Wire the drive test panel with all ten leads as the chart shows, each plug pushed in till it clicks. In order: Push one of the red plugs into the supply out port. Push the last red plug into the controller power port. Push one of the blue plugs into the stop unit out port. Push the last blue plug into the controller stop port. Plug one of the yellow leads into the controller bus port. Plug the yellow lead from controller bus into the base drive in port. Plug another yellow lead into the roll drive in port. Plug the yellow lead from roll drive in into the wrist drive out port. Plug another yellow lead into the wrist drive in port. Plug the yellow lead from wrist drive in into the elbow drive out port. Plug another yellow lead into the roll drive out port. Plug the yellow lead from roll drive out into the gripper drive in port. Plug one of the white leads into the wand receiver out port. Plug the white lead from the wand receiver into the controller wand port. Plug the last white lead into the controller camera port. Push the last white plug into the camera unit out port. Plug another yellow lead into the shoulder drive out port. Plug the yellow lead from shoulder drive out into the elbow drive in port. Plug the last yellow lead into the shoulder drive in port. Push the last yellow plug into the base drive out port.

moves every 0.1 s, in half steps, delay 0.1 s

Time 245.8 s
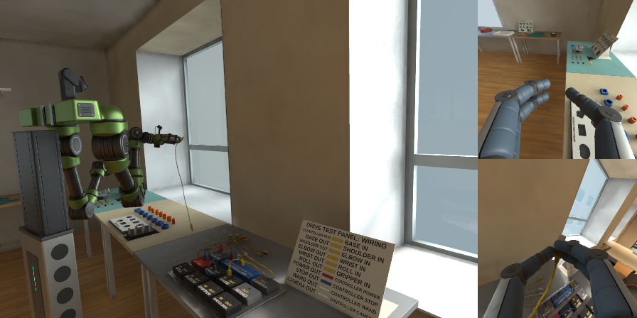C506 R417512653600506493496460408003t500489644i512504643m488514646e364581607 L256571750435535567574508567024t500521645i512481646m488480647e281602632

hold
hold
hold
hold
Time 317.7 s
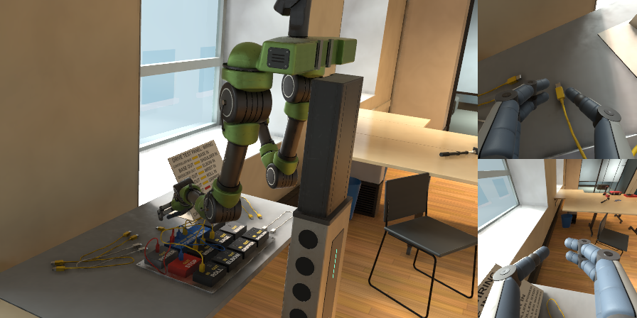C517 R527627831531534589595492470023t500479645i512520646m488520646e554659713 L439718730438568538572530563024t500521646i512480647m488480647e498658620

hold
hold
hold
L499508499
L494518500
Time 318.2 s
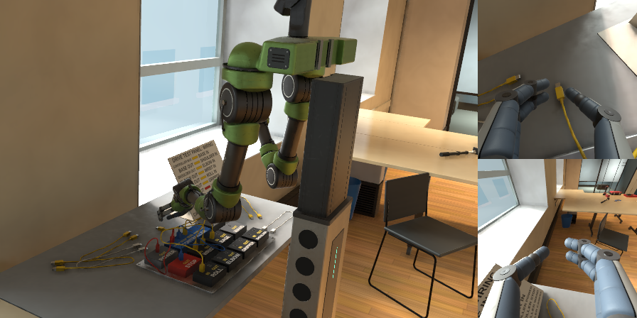C517 R527627831531534589595492470023t500479645i512520646m488520646e554659713 L439719730438568539572530563024t500521646i512480647m488480647e498658620

L490536498
L487548498501498499500
L490552498
L493548498t500499500i500501500
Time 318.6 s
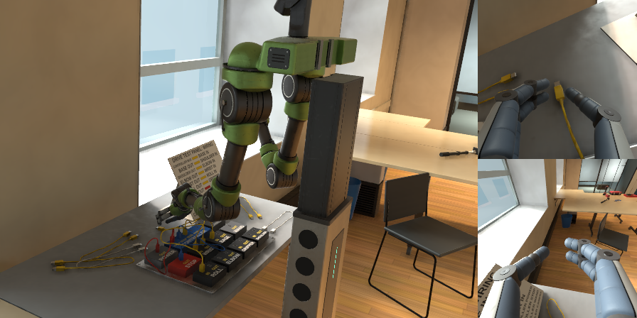C517 R527627830531534589595492470023t500479645i512520646m488520646e554659713 L437724730438568539572529563024t500521646i512480647m488480647e497657622

L497538497t500495499i500504499m500503499
L500528497t500496500i500504500m500503500
L500516497t500497499i500503499
Lt500493497i500506498m500506498
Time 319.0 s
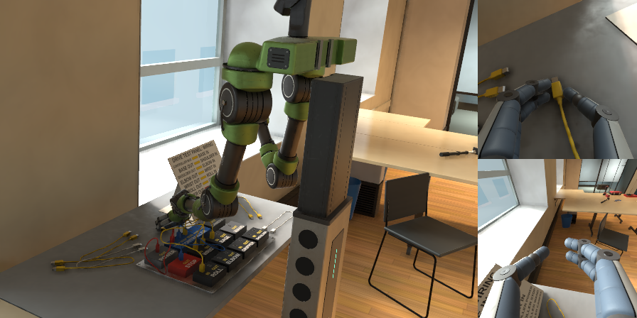C517 R527627831531534589595492470023t500479645i512520646m488520646e554659713 L437730730438568539572529564018t500517645i512483647m488482646e495656625

Lt500499500i500501500m500501500
L500504497t500495499i500504499m500504499
Lt500493498i500506498m500506498
Lt500492497i500507498m500508498
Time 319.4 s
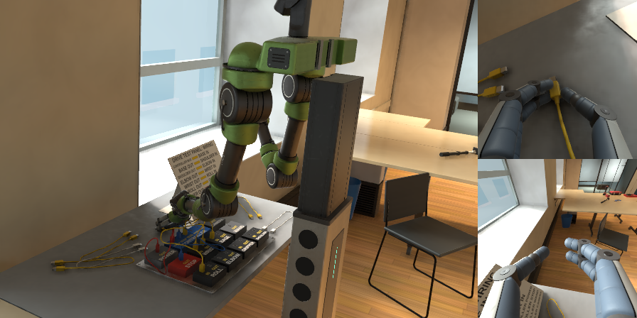C517 R527627830531534589595492470023t500479645i512520646m488520646e554659713 L437731730438568539572529564011t500513644i512486646m488484646e495656625

Lt500492497i500506498m500509497
Lt500492496i500505498m500510496
hold
Lt500491497i500505499m500512496
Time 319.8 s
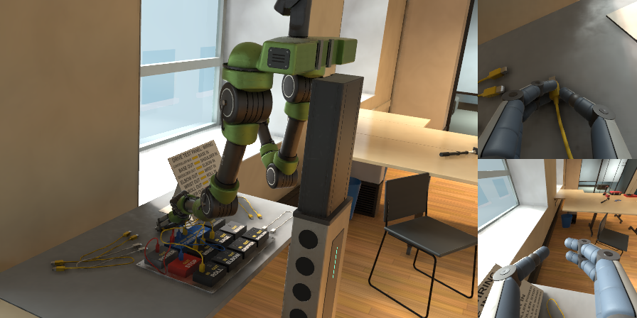C517 R527627830531534589595492470023t500479645i512520646m488520646e554659713 L436731730438568539572529564006t500511643i512491644m488485646e495656625

Lt500491497
Li500504499
Lt500490496m500513496
hold
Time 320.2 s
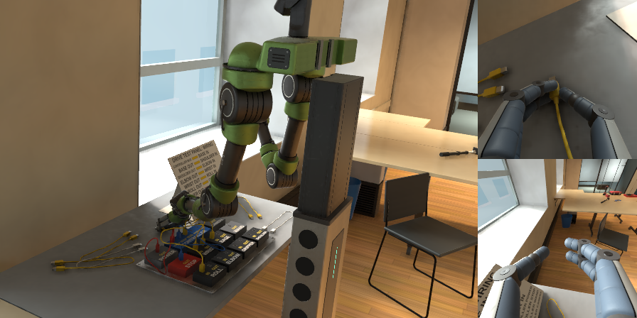C517 R527627830531534589595492470023t500479645i512520646m488520646e554659713 L437731730438568539572529564005t500510643i512492644m488485646e495656625

L500500497t500495498i500502499m500507498
Lt500501500i500500501m500500499
L500498497t500502500i500498500m500499500
Lm500499500
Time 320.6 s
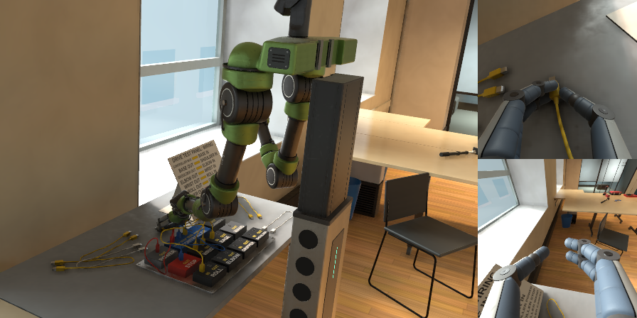C517 R527627830531534589595492470023t500479645i512520646m488520646e554659713 L437731730438568539572529564007t500512644i512492644m488484646e495656625

L500496497t500504502i500499503m500499501
Li500499503
Li500501502
Li500504500
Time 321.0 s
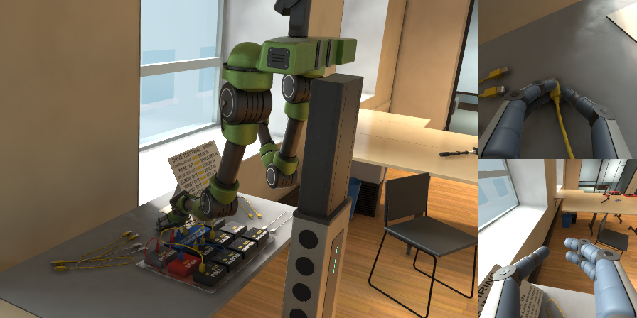C517 R527627830531534589595492470023t500479645i512520646m488520646e554659713 L436731730438568539572529564011t500514645i512490647m488482647e495656625

Li500505500
Lt500498499i500502499m500503499
Lt500492497i500505497m500508497
Lt500487495i500508496m500512496
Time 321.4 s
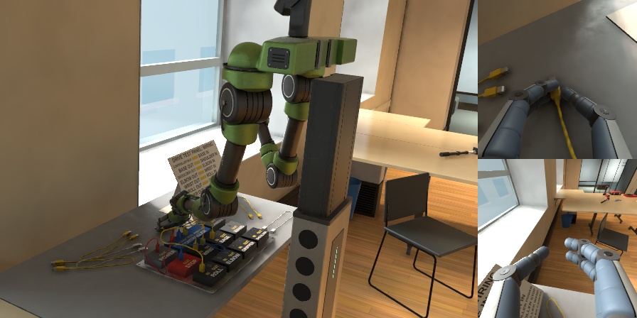C517 R527627830531534589595492470023t500479645i512520646m488520646e554659713 L436731730438569539572529564008t500514645i512494646m488484647e495656625

Lm500510497
Lt500493497i500503499m500509497
Lm500510497
Li500499501m500511497
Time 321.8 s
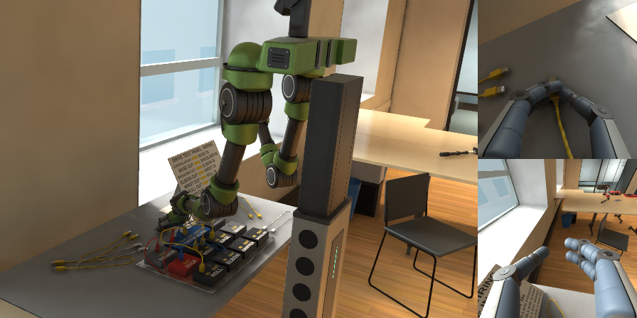C517 R527627830531534589595492470023t500479645i512520646m488520646e554659713 L437731730438568539572529563001t500510644i512499644m488484646e495656625

Lm500511496
hold
hold
L500492497t500488495i500503499m500515494
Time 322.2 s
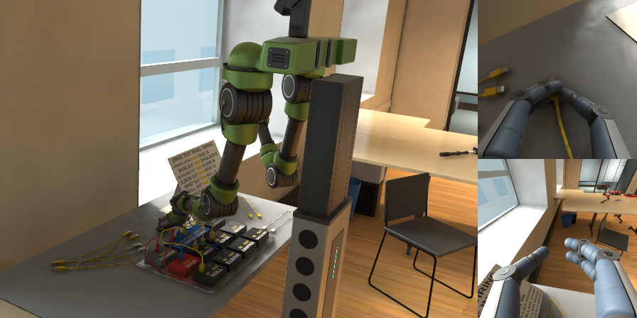C517 R527627830531534589595492470023t500479645i512520646m488520646e554659713 L436731730438568539572529563001t500510644i512499644m488484647e495656625

L500484497t500485493i500505498m500518493
L500466497m500518492
L501444499i500508496m500519492
L501420499t500491496i500503498m500515494
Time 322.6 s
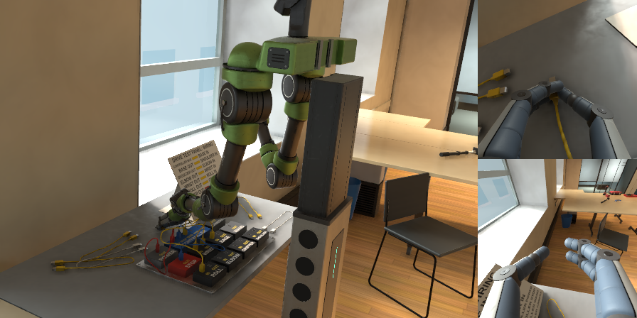C517 R527627831531534589595492470023t500479645i512520646m488520646e554659713 L436728730438569539572529563000t500509643i512501644m488484647e495656624

L503400497t500493497i500502499m500514495
L506388492497496497500
L512386487495492491500t500491496i500503498m500515494
L526398475490484482500t500488495i500505497m500517493
